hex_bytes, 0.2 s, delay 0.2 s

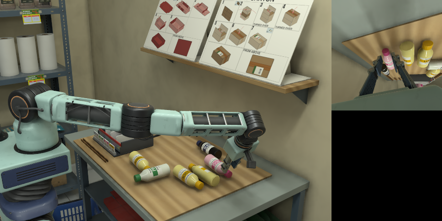R 230 648 1184, -11 82 57, -87 20 -46, 32. Base. Camera 726, 0 34 94, 100 1 0

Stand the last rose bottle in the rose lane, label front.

826804891800800800C43800800800
